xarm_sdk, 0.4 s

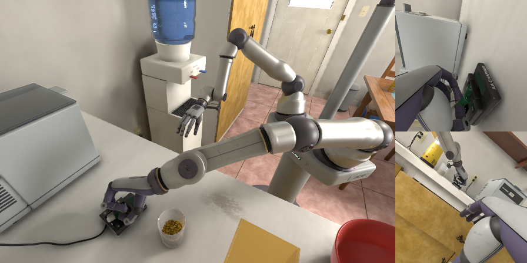R 579 -162 121, 36 38 -85, 59 62 52, 106, tips 17 -12 136, 28 115 137, 5 116 138, -18 116 134. L 879 264 220, 57 43 -70, -72 67 -18, 0, tips 18 -37 113, 24 -61 114, 5 -34 89, -11 -28 78. Camera 747 550 700, -22 -76 -61, -97 25 3
right.set_servo_cartesian([579.2, -162.1, 121.1, 148.6, 0.1, 136.2])
right.set_gripper_position(850)
right.move_thumb(16.5, -12.3, 135.7)
right.move_index(28.4, 115.1, 136.9)
right.move_middle(5.5, 116.0, 137.8)
right.move_ring(-17.6, 115.9, 133.8)
left.set_servo_cartesian([879.2, 264.4, 219.8, -165.9, 43.7, -122.8])
left.set_gripper_position(0)
left.move_thumb(17.5, -36.8, 113.4)
left.move_index(24.0, -61.3, 114.2)
left.move_middle(5.5, -33.5, 88.6)
left.move_ring(-10.9, -28.4, 77.9)

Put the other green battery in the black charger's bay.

right.set_servo_cartesian([579.4, -162.3, 120.9, 148.6, 0.1, 136.2])
right.move_thumb(16.4, -12.1, 135.7)
right.move_index(28.8, 115.8, 136.8)
right.move_middle(5.5, 116.2, 137.8)
right.move_ring(-17.7, 115.9, 133.8)
left.set_servo_cartesian([873.4, 260.2, 213.3, -167.1, 42.5, -123.9])
left.set_gripper_position(3)
left.move_thumb(17.7, -38.0, 112.2)
left.move_index(24.0, -58.6, 112.9)
left.move_middle(5.5, -33.6, 88.6)
left.move_ring(-11.0, -28.4, 77.3)
